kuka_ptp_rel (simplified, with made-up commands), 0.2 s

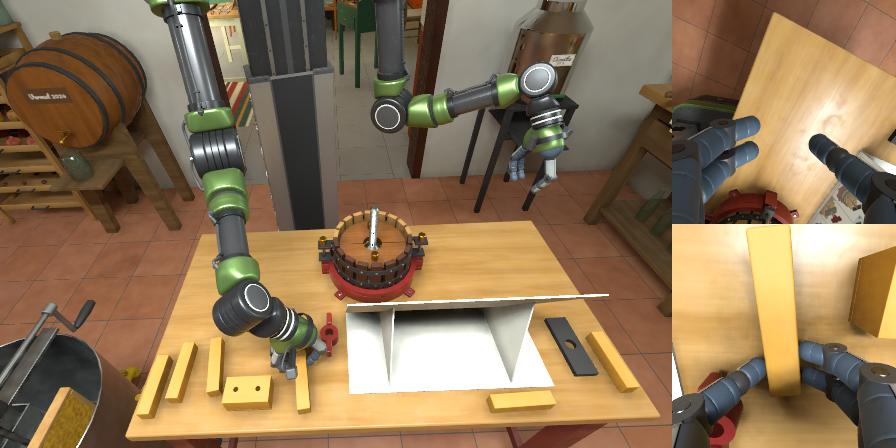R joints 0 19 60 41 -76 89, 579 -150 30, 0 0 -100, -14 -99 0, 26, tips 0 -22 145, 12 20 147, -12 22 146. L joints 50 -1 117 27 -85 140, 382 499 213, 0 0 -100, 100 8 0, 40, tips 0 29 146, 12 -27 147, -12 -28 147. Torso joints 716. Base. Camera 916 -142 730, -71 18 -68, 28 96 -3

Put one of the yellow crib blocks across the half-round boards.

R: PTP_REL {A1 0.00, A2 0.03, A3 -0.05, A4 0.00, A5 0.01, A6 -0.01}
R: GRIP(23.0)
R: SET_thumb({thumb_x 0.0, thumb_y -2.1, thumb_z 0.2})
R: SET_index({index_x 0.0, index_y 0.8, index_z 0.1})
R: SET_middle({middle_x 0.0, middle_y -3.4, middle_z 0.0})
L: GRIP(40.0)
